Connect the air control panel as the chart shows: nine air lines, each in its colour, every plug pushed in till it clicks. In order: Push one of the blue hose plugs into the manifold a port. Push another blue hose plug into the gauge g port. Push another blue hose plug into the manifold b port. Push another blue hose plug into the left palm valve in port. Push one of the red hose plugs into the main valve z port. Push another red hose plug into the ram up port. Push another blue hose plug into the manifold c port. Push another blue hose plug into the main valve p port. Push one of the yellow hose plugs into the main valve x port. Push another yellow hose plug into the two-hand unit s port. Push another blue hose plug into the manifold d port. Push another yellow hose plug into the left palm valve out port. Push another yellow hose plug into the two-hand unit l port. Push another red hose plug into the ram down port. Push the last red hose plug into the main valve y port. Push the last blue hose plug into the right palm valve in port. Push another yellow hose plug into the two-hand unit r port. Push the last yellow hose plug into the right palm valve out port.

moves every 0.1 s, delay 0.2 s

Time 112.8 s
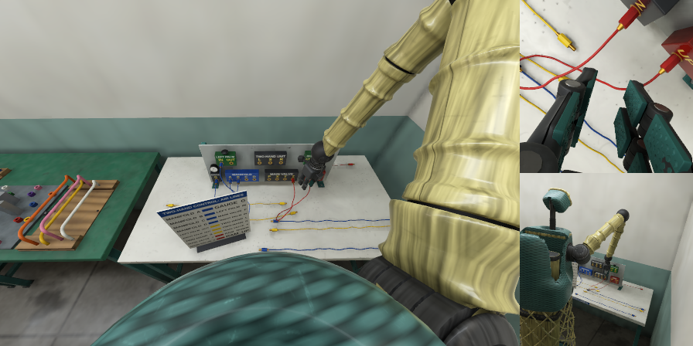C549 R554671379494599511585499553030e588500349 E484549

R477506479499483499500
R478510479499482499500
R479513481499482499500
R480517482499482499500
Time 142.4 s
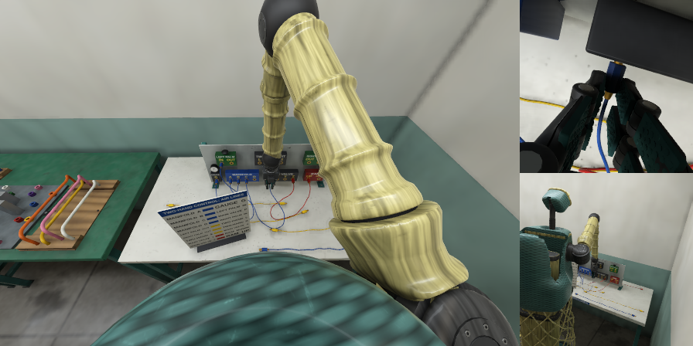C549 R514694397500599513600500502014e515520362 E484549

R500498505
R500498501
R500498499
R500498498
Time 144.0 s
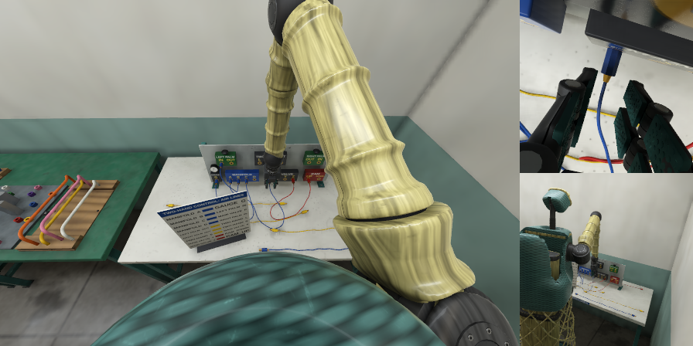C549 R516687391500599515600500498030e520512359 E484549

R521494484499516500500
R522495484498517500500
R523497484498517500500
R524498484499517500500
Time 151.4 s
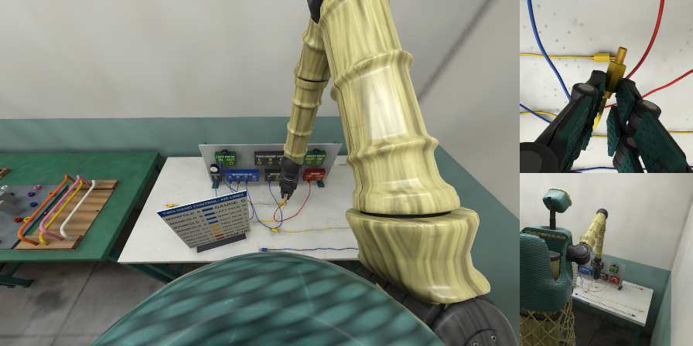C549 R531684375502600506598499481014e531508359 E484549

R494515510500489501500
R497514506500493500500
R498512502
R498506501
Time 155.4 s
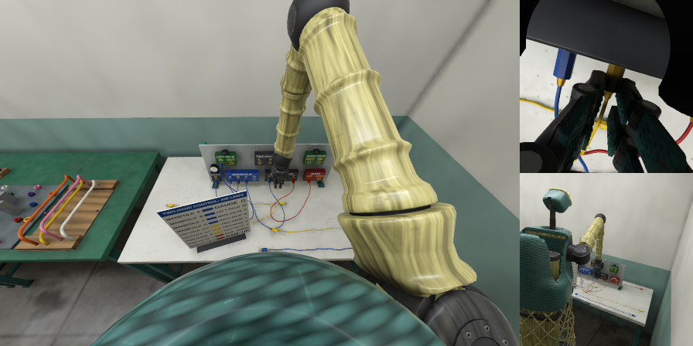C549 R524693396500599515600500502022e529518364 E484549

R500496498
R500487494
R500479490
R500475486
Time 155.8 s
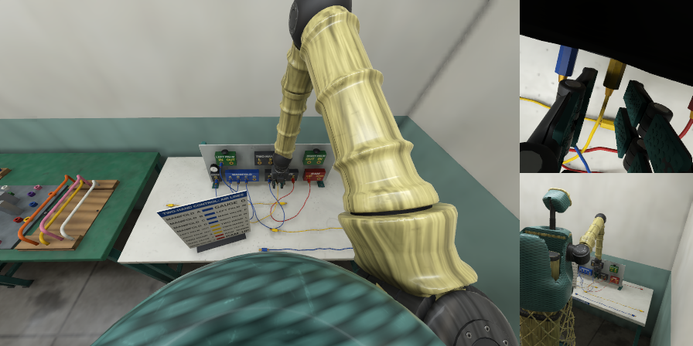C549 R524691395500599515600500502030e530515362 E484549

R499477488
R499485492
R500492496
hold
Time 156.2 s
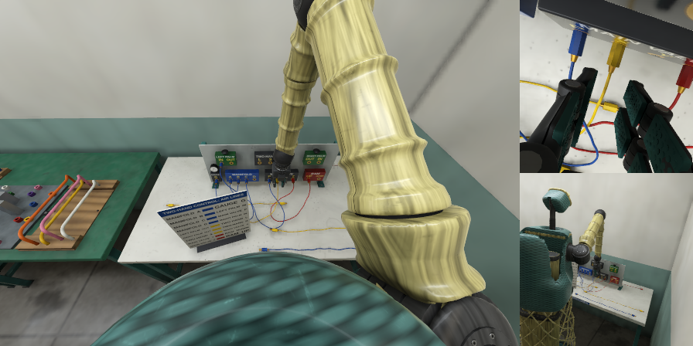C549 R524681390500599516600500502030e529506358 E484549

hold
R500500499
hold
hold
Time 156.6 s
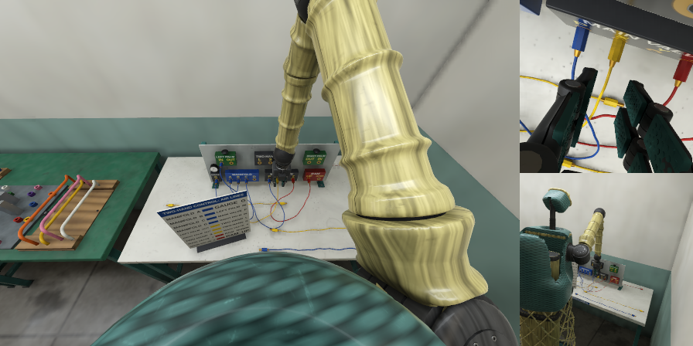C549 R525680390500599515600500502030e529505357 E484549

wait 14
R503491499499500500500
R506480497
R510468494499500500500
R513460492
R514455492499500500500
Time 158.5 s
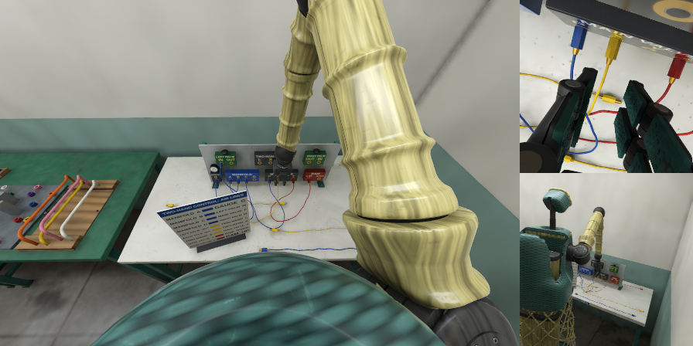C549 R526674388500599514600500502030e529498351 E484549

R515453492498500500500e486465463
R516453492e482467461
R515452492498500499500e484469460
R515452491497500499500e486472460
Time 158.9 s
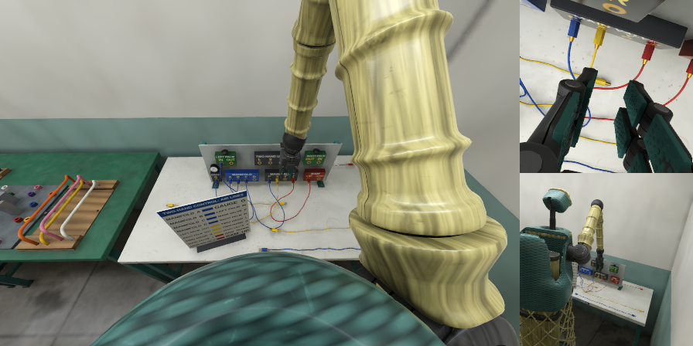C549 R533654385499599513600500502030e525482335 E484549

R516453492e486475460
R516453492498500500500e487477460
R516453492498500500500e488480461
R515455493498500500500e489483463
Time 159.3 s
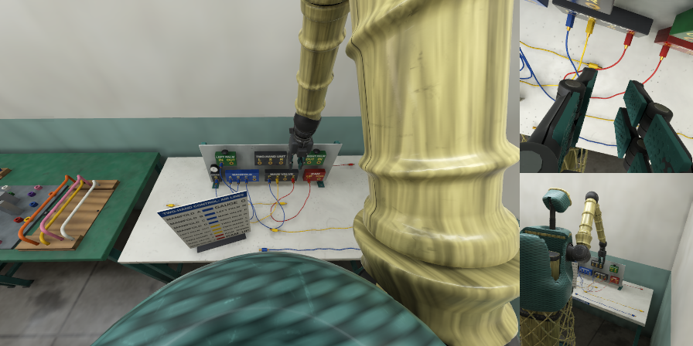C549 R540633382500599511600500502030e521470317 E484549

R514458493498500499500e490486466
R512464494498500499500e492489472
R509471496e494492479
R507480498e496495486
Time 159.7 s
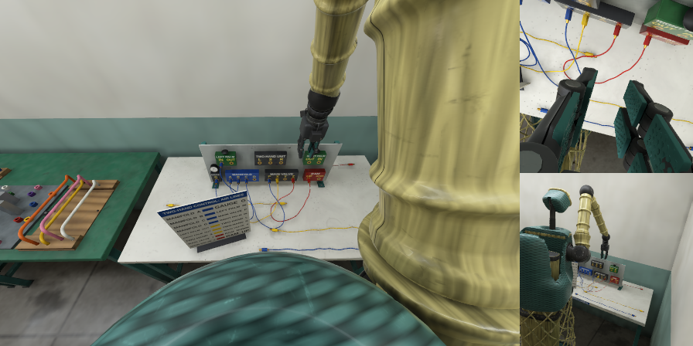C549 R547614378500600508600500502030e518463302 E484549

R504488498499500500500
R502494499
hold
hold
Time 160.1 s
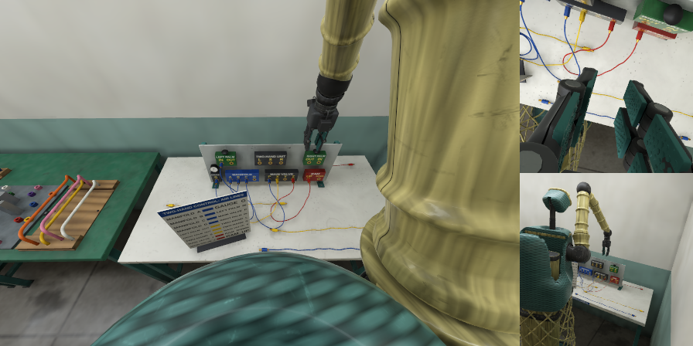C549 R550606377500600507600500502030e517461298 E484549

hold
hold
B499500501
B495500509
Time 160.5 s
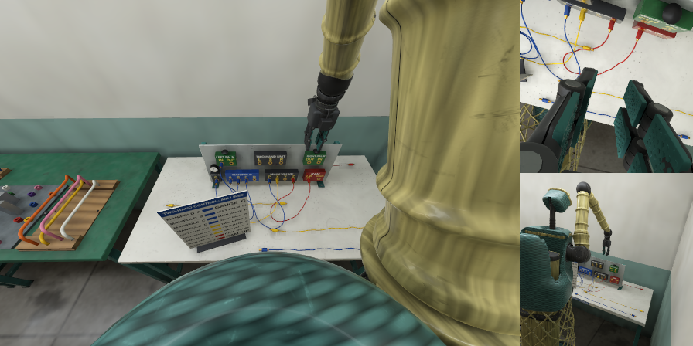C549 R550606377500600507600500502030e517461298 E484549

B487500524
R498499498 B478499541
B472499555
R497498498 B467498562
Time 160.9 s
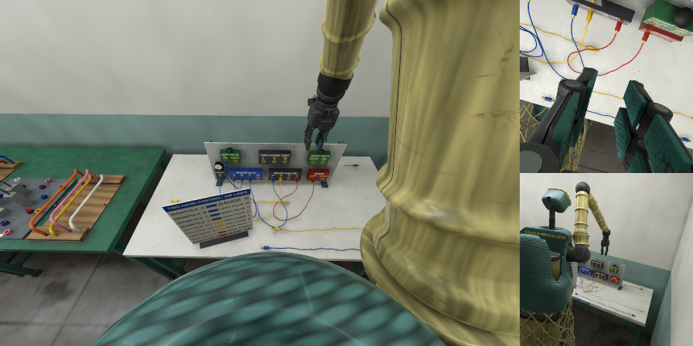C549 R549607377500600507600500502030e517461297 E484549

B465498565
B466498561
B470498554
B477499542
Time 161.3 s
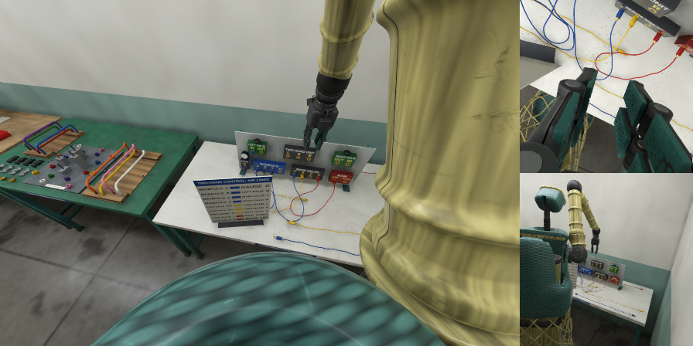C549 R549606377500600507600500502030e517461298 E484549

B485499526
R502501501
R503501501
hold
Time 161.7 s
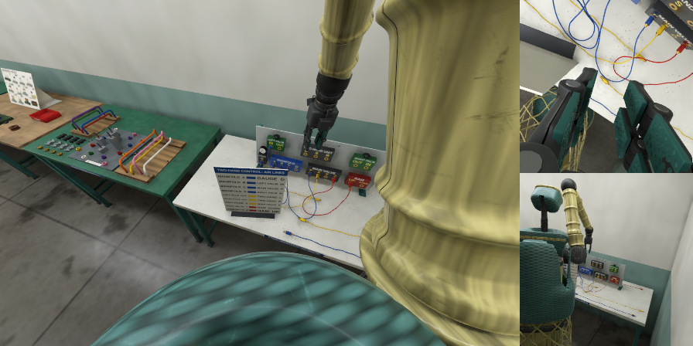C549 R550606377500600507600500502030e517461298 E484549

hold
hold
hold
hold
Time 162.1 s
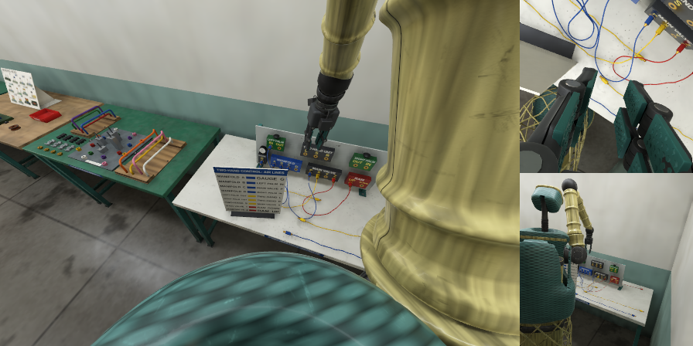C549 R550606377500600507600500502030e517461298 E484549

hold
hold
hold
E497500
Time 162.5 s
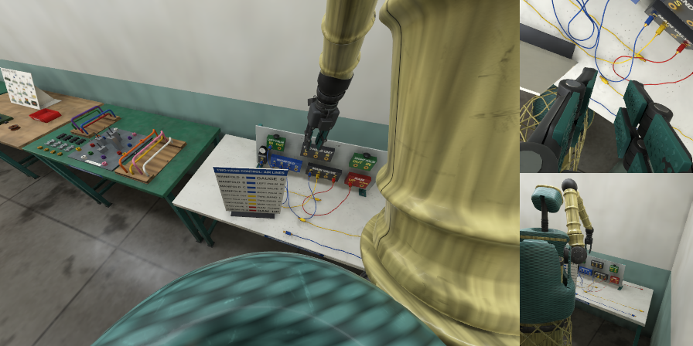C549 R550606377500600507600500502030e517461297 E484549

E480501
E454502
E435502
E435502
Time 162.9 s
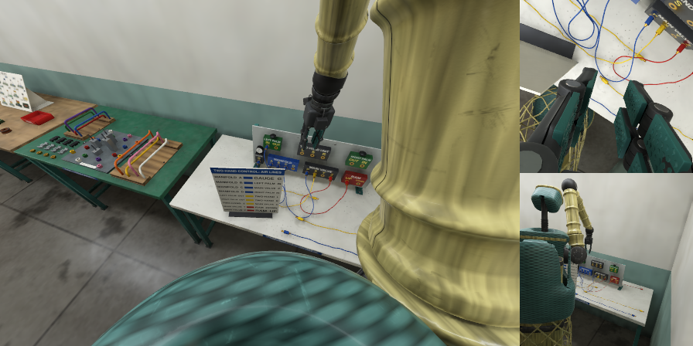C549 R538606380499600507600500510030e512461299 E479549

E456501
hold
hold
hold
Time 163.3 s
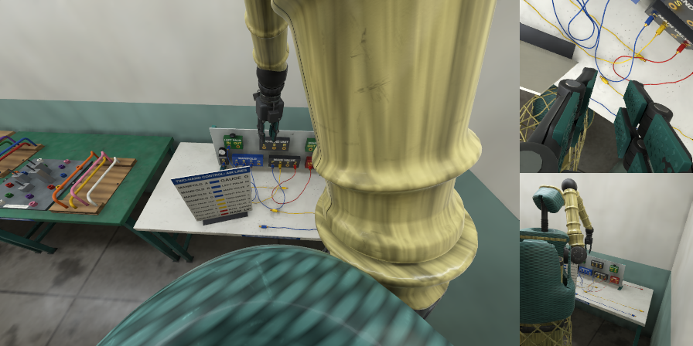C550 R504606385498600507595500531030e497461300 E467549

hold
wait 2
R498504505500496500500
R495509511500492500500
R490515515500488500500
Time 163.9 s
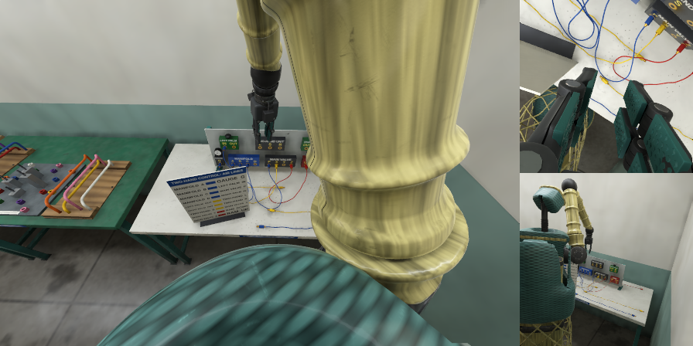C550 R503606386498600507594500533030e497461301 E466549

R484519516500485500500
R478522512500483500500
R475521508501482500500
R473521503501482500500
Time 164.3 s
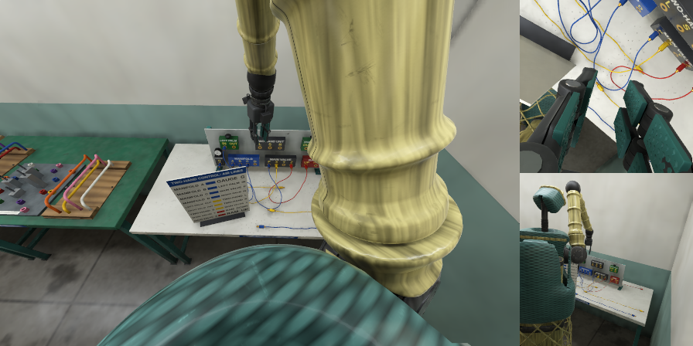C550 R497614392497600505586500551030e499464313 E466549

R472520500500482500500
R471520498500482501500
R471520497500482501500e497510517
R471519497501482500500
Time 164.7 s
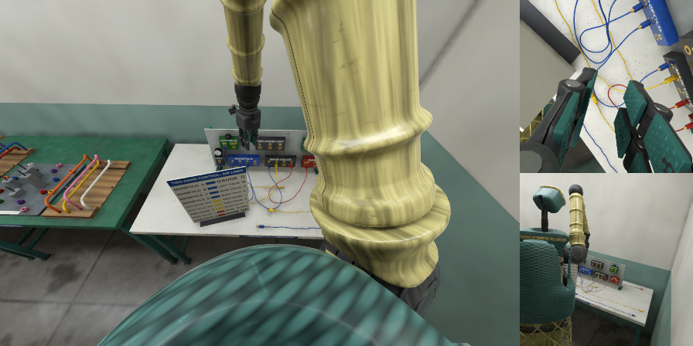C550 R485623393496600504568500573030e499469322 E466549

R471519496501482500500
R471519497500482501500
R472520497500482501500
R472520498500482501500
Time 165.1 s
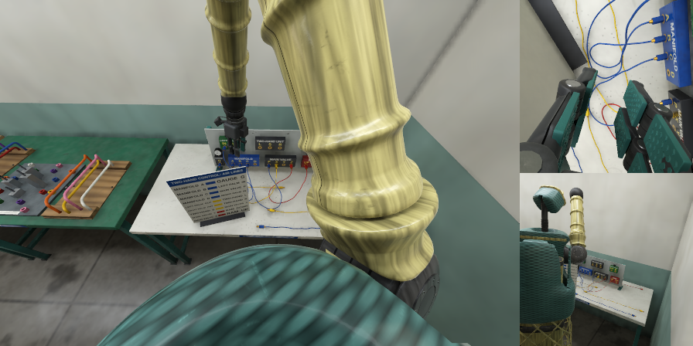C550 R472632392495600503545499589030e495474329 E466549

R471520497500482500500
R471520496500482500500
R471519497501482501500
R472519497500483501500
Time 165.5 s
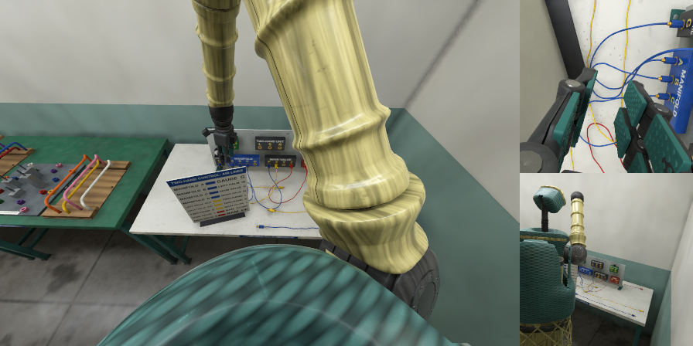C550 R459641391494600501518500598030e491481336 E466549

R471520497500484500500
R465524497500490500500e475523507
R458528496e467527504
R456530495e465529503
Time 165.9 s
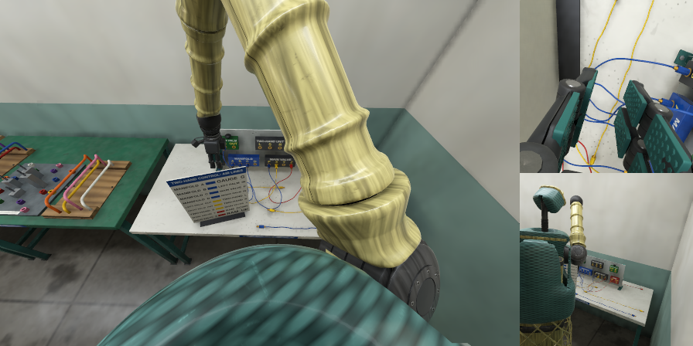C550 R446650389494600499493500600030e482490341 E466549

R457530495501500501500e466530502
R459532496
R461534497
R467539497
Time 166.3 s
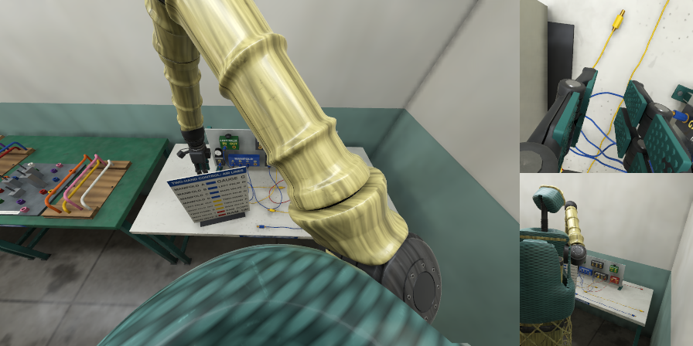C550 R427664387494600499492500600030e467504342 E466549

R474544497
R483547498
R491547500
R497541500
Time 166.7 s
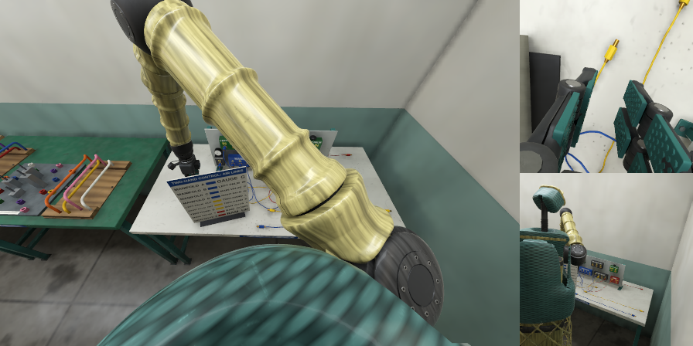C550 R414682386494600499492500600030e456522345 E466549

R500533500
R501522500
R501514499
R500506500
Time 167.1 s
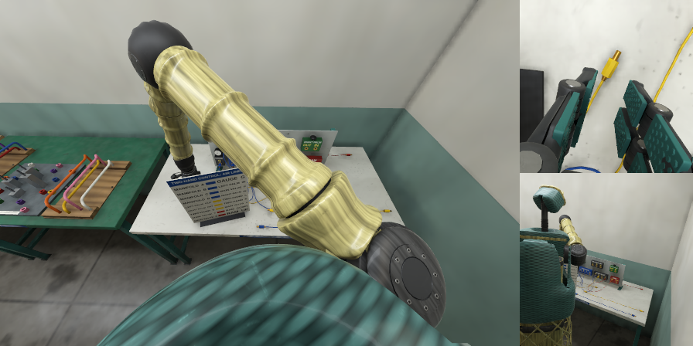C550 R412699386493600499492500600030e453534349 E466549

hold
hold
hold
R502507500e497506499
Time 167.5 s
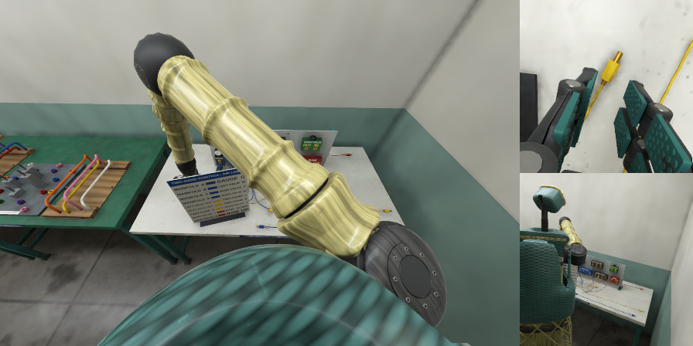C550 R412702386493600500492500600030e453536350 E466549

R503515500
R503521500
R502522501
R502520500
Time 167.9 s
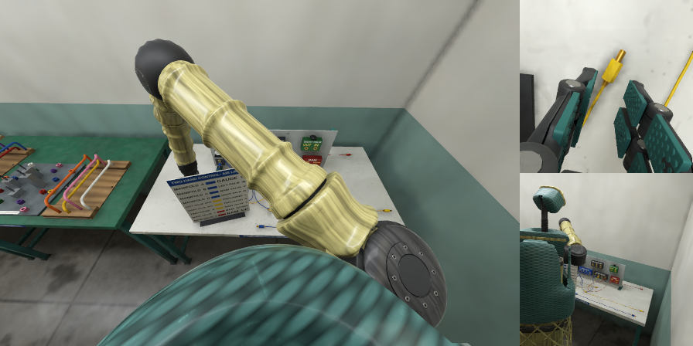C550 R413707386493600500492500600030e452540351 E466549

R501515500
R500511499
R500507499
R500504499
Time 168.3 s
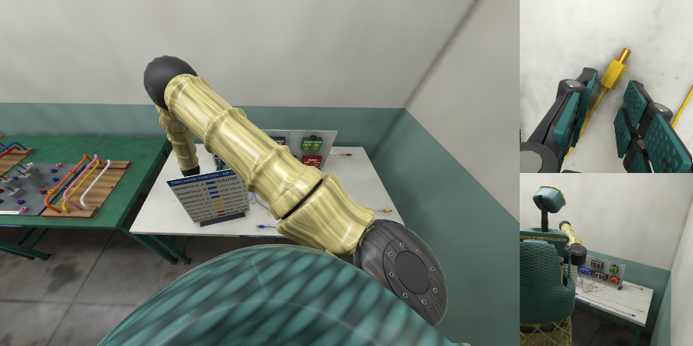C550 R413715386493600500492500600030e451547352 E466549

R500501500
hold
R500499500500500500470
hold
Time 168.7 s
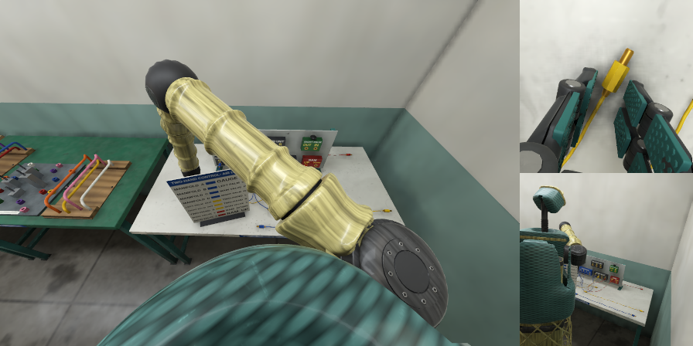C550 R413716386493600500492500600030e451548353 E466549

hold
hold
hold
hold
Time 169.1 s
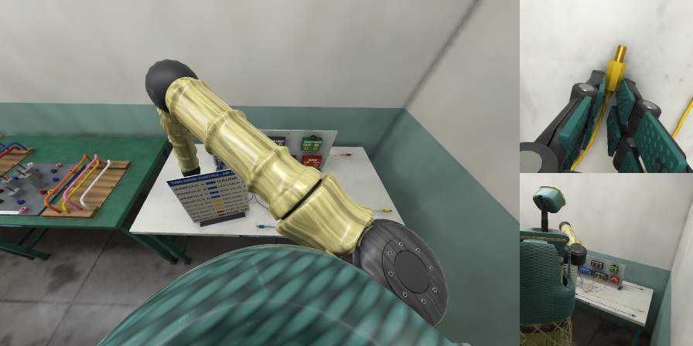C550 R413716386493600500492500600014e451548353 E466549

R500489500
R499477501
R498465506
R497457513
